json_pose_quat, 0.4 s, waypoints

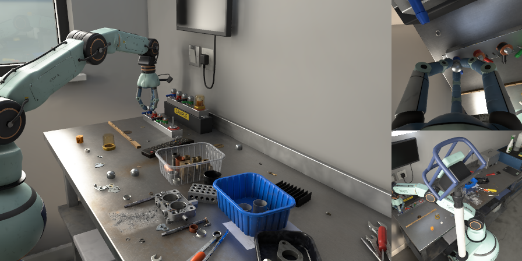R 566 351 59, 1 0 -100, -75 -66 -1, 18, tips 0 -17 146, 15 8 146, -15 8 146. Base. Camera -55 -1033 488, 49 80 -34, 85 -52 1
{"arm": {"position": [0.566, 0.351, 0.059], "rotation": [0.002, -0.911, 0.412, -0.002], "gripper": 0.018, "thumb": [0.000, -0.017, 0.146], "index": [0.015, 0.008, 0.146], "middle": [-0.015, 0.008, 0.146]}, "base": [0.000, 0.000, 0.000]}

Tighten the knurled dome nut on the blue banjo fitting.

{"arm": {"position": [0.566, 0.351, 0.060], "rotation": [0.005, -0.952, 0.307, -0.001], "gripper": 0.020, "thumb": [0.000, -0.019, 0.146], "index": [0.017, 0.009, 0.146], "middle": [-0.017, 0.009, 0.146]}}
